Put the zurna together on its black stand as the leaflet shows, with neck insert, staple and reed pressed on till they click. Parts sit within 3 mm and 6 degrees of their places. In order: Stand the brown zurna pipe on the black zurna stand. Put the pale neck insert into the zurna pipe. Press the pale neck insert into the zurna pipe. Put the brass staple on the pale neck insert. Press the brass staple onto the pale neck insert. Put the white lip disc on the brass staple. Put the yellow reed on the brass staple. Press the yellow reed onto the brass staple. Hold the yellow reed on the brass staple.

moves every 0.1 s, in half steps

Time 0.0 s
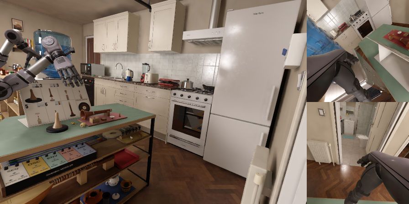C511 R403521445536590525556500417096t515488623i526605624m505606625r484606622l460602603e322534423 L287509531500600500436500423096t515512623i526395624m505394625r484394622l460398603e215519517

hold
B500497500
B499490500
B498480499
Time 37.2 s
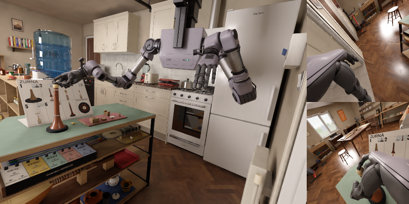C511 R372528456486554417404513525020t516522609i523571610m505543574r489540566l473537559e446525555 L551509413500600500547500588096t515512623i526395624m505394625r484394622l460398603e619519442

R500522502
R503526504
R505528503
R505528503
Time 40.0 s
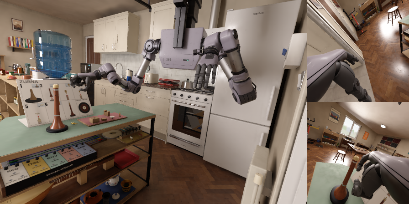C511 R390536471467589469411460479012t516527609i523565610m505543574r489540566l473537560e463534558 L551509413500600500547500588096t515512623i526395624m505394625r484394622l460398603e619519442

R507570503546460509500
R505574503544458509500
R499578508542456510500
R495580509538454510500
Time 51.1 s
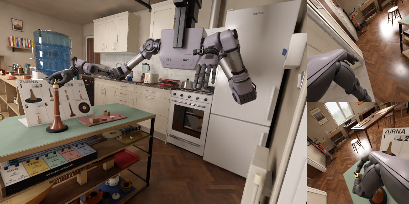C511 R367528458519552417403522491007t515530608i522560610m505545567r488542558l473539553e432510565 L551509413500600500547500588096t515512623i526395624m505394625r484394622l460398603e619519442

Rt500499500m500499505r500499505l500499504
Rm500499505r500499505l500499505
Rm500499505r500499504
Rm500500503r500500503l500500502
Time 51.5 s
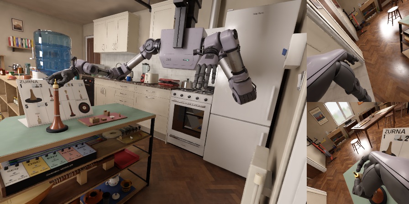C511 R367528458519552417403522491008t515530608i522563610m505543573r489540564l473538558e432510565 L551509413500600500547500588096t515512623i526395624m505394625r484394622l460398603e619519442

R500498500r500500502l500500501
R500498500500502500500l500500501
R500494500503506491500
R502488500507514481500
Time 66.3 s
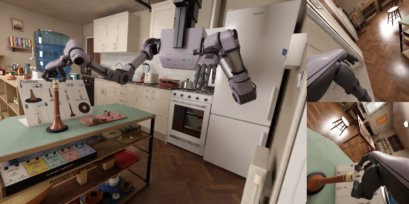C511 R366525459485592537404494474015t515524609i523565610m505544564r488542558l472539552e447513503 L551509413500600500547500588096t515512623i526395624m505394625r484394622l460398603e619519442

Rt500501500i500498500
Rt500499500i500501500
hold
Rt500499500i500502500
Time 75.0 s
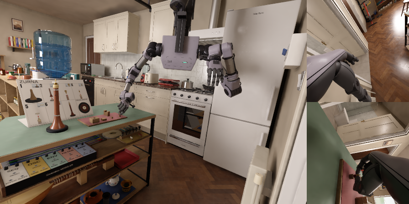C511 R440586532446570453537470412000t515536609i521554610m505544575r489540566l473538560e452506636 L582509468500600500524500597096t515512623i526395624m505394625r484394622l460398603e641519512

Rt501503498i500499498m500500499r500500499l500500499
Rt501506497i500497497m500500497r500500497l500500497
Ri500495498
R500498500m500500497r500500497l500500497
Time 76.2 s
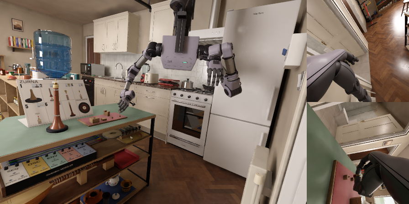C511 R440582532446570453537470412000t515536608i521553609m505544565r488541557l473539552e450503637 L582509468500600500524500597096t515512623i526395624m505394625r484394622l460398603e641519512

Rm500501498r500501499l500501499
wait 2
R494490487494504501500
R489478469486510502500
R479462443476520504500
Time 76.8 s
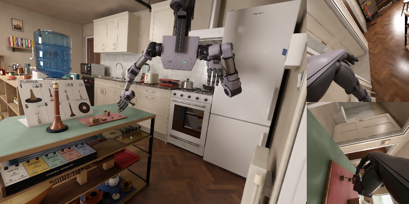C511 R439580529444567452534466412000t515536608i521553609m505545563r488542556l472540551e451505637 L582509468500600500524500597096t515512623i526395624m505394625r484394622l460398603e641519512

R470448426468528505500
R460434413461536508500
R453426410459540512500
R450422413462544514500
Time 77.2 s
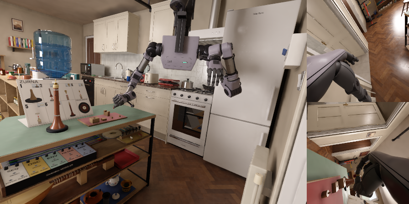C511 R430567513429552452517446417000t515536608i521553609m505545563r488542556l472540551e461519629 L582509468500600500524500597096t515512623i526395624m505394625r484394622l460398603e641519512

R446420417464548514500
R445420420468552513500
R445420420472556513500
R446418415479558509500
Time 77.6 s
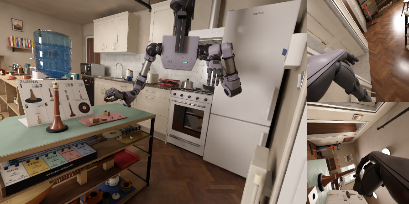C511 R418550497412536470495429430000t515536608i521553609m505545563r488542556l472540551e472534608 L582509468500600500524500597096t515512623i526395624m505394625r484394622l460398603e641519512

R448418413485558504500
R449418409492556499500
R448416401499556496500
R444418400506548489500
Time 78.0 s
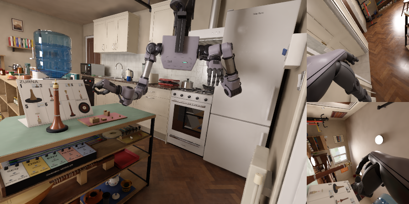C511 R409536483406534499473424441000t515536608i521553609m505545563r488542556l472540551e478538572 L582509468500600500524500597096t515512623i526395624m505394625r484394622l460398603e641519512

R438420402512542484500
R425426413517534477500
R415432424520528471500
R395438440520524462500
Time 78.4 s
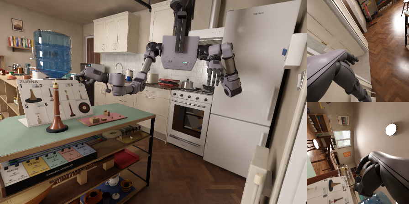C511 R393520464417546531445437445000t515536608i521553609m505545563r488542556l472540551e472524538 L582509468500600500524500597096t515512623i526395624m505394625r484394622l460398603e641519512

R384448458518518459500
R384466482514512457500
R392482499510510458500
R420502509505506467500
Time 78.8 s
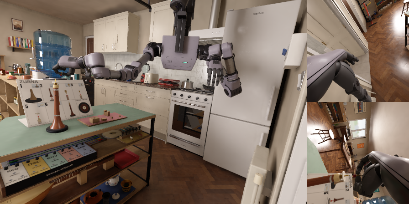C511 R371513459437563545424462447000t515536608i521553609m505545563r488542556l472540551e459501520 L582509468500600500524500597096t515512623i526395624m505394625r484394622l460398603e641519512

R451514510501504480500
R479520507
R492514503499500496500
R498508500
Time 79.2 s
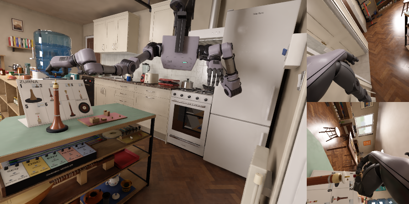C511 R365516460444569547420470448000t515536608i521553609m505545563r488542556l472540551e455495519 L582509468500600500524500597096t515512623i526395624m505394625r484394622l460398603e641519512

hold
hold
hold
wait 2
R500502498502500500500
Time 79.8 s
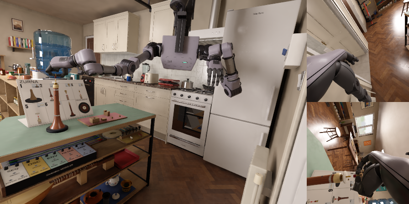C511 R365516460444569546420470448000t515536608i521553609m505545563r488542556l472540551e455495519 L582509468500600500524500597096t515512623i526395624m505394625r484394622l460398603e641519512

R500504498504500497500
R500504498
R500508498502500498500
R500510500
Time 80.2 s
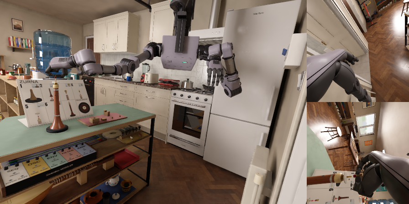C511 R365517460445569548419472448000t515536608i521553609m505545563r488542556l472540551e455494518 L582509468500600500524500597096t515512623i526395624m505394625r484394622l460398603e641519512

R500510500
R500510500
R500510500
hold
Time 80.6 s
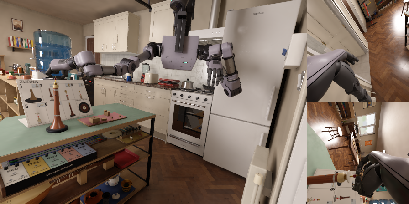C511 R365519460446569548419473448000t515536608i521553609m505545563r488542556l472540551e455494518 L582509468500600500524500597096t515512623i526395624m505394625r484394622l460398603e641519512

R500504500
hold
hold
hold
Rt501503499i500498499
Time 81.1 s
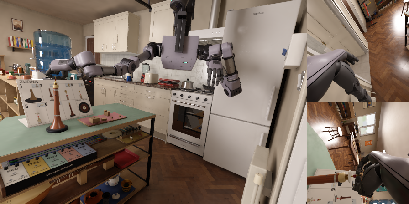C511 R365520460446569548419473448000t515536608i521553609m505545563r488542556l472540551e455494518 L582509468500600500524500597096t515512623i526395624m505394625r484394622l460398603e641519512

Rt500501500i500499500
Rt500499500i500501500
hold
Rt500498500i500502500
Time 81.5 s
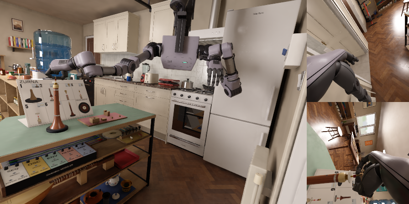C511 R365520460446569548419473448000t515535608i521554609m505545563r488542556l472540551e455494518 L582509468500600500524500597096t515512623i526395624m505394625r484394622l460398603e641519512

Rt500498500i500502500
Rt500495500i500506500m500499502r500499502l500499502
Rt500493500i501509500m500499506r500499505l500499504
Rm500498507r500499505l500499505
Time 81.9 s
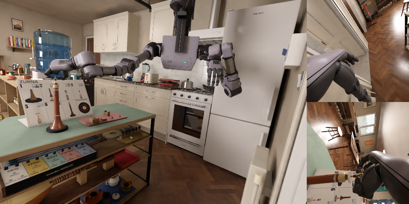C511 R365520460446569548419473448006t515531608i522560609m505544566r488541559l473539553e455494518 L582509468500600500524500597096t515512623i526395624m505394625r484394622l460398603e641519512

Rt500498500m500500506r500499506l500499505
Rm500500505r500499505l500499504
Rt501500500
hold
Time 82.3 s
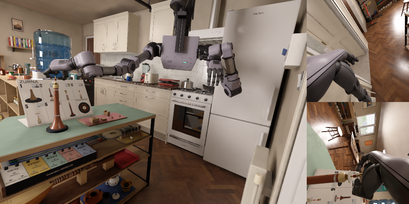C511 R365520460446569548419473448010t515528608i522564609m505543573r489540565l473538559e455494518 L582509468500600500524500597096t515512623i526395624m505394625r484394622l460398603e641519512

Rr500500501l500500501
R500498500m500500501
R500496500
R500488500
R502478502502498498500
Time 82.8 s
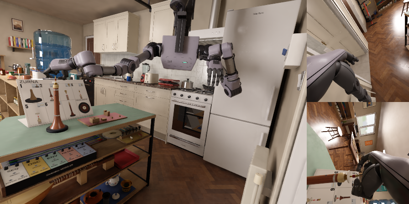C511 R365519460446569548419473448011t516528608i522564609m505543574r489540566l473538560e455494518 L582509468500600500524500597096t515512623i526395624m505394625r484394622l460398603e641519512

R505474507507490493500
R511480517516478487500
R514490524522472482500
R514496526521470480500
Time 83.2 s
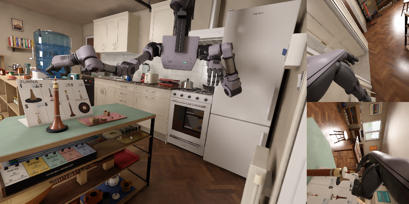C511 R367515463445569547425484435011t516528608i522564609m505543574r489540566l473538560e454500522 L582509468500600500524500597096t515512623i526395624m505394625r484394622l460398603e641519512

R512498522518474483500
R508502515513484490500
R503502506505492495500
hold
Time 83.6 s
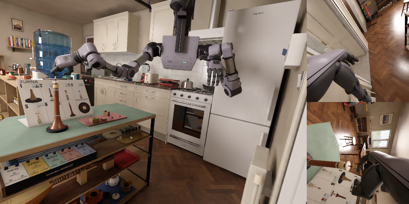C511 R369515466444569546434496425011t516528608i522564609m505543574r489540566l473538560e453504526 L582509468500600500524500597096t515512623i526395624m505394625r484394622l460398603e641519512

hold
hold
hold
R500500502
hold
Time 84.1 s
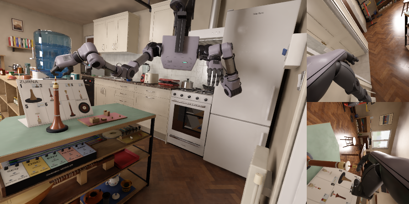C511 R369515466444569546434496425011t516528608i522564609m505543574r489540566l473538560e453504527 L582509468500600500524500597096t515512623i526395624m505394625r484394622l460398603e641519512

R498502502500502500500
R498506500
R500510500
R502516502
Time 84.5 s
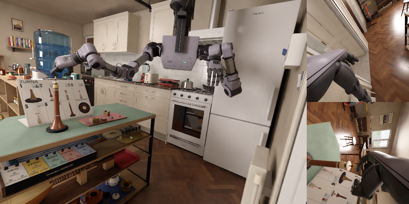C511 R368516466445569546433496426011t516528608i522564609m505543574r489540566l473538560e453504527 L582509468500600500524500597096t515512623i526395624m505394625r484394622l460398603e641519512

R503520504
R503524504i500501501
R503526506
hold
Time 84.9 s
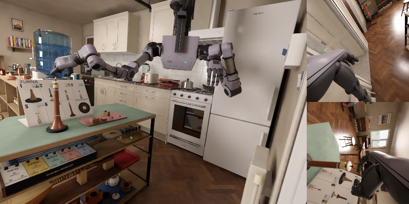C511 R368517466444570545433494426010t516528608i522562607m505543574r489540566l473538560e453505528 L582509467500600500524500597096t515512623i526395624m505394625r484394622l460398603e641519512

R503522506i500504503
R503518504
R503512504i501505504
R503508504
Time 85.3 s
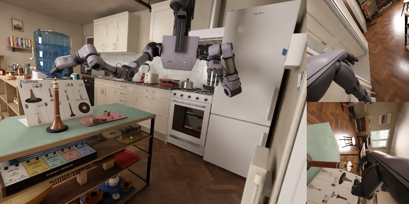C511 R368517466444570545433494426010t516528608i522564609m505543574r489540566l473538560e453505528 L582509467500600500524500597096t515512623i526395624m505394625r484394622l460398603e641519512

Ri501504504
Ri500504503
hold
hold
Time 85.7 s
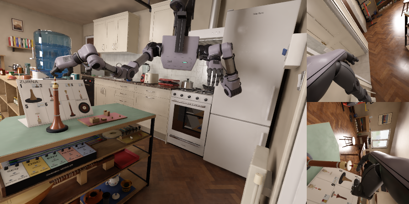C511 R368516466444570545433495426011t516528608i523565611m505543574r489540566l473538560e453505527 L582509467500600500524500597096t515512623i526395624m505394625r484394622l460398603e641519512

hold
R502510502i500502501
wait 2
R502506502i500501500
R500502502
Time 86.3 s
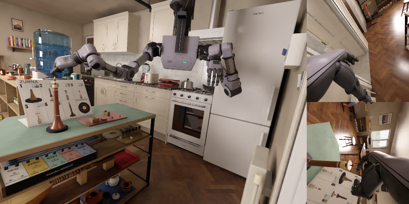C511 R368516466444570545433495426011t516528608i523565611m505543574r489540566l473538560e453505527 L582509468500600500524500597096t515512623i526395624m505394625r484394622l460398603e641519512

R500494498500504500500
R495486493495508505500
R491486483486518512500i500500499
R486494476477530520500i500499499
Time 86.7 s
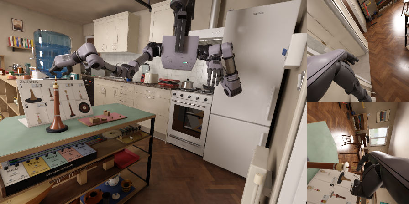C511 R367514465445570546429489430012t516528608i523566610m505543574r489540566l473538560e453502525 L582509468500600500524500597096t515512623i526395624m505394625r484394622l460398603e641519512

R488504474475532520500i500498499
R488510478476528518500
R492518487486516512500
R497524494
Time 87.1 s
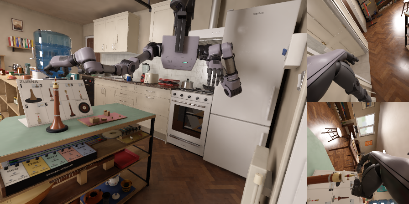C511 R365516460445570546419471448011t516528608i522564609m505543574r489540566l473538560e455495519 L582509468500600500524500597096t515512623i526395624m505394625r484394622l460398603e641519512

R500524500498502502500
R500518500
R500510498t500503500i500496500
Rt500504500i500495500
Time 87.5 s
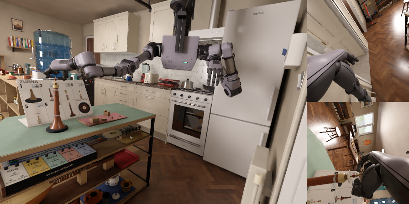C511 R365520460445570546419470449010t516529608i522563609m505543574r489540566l473538560e455495519 L582509468500600500524500597096t515512623i526395624m505394625r484394622l460398603e641519512

R500500500i500495500
Rt500503500i500495500
Ri500495500
Rt500503500i500495500
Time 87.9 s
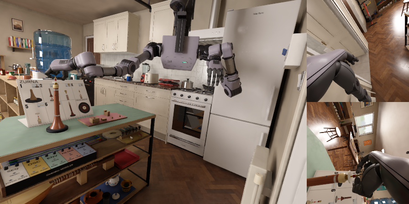C511 R365520460445570546419470449002t516533608i522557610m505543574r489540566l473538560e455495519 L582509468500600500524500597096t515512623i526395624m505394625r484394622l460398603e641519512

Rt500503500i500495500
Rt500504500i500495500
Rt500504500
Rt500501499i500499499
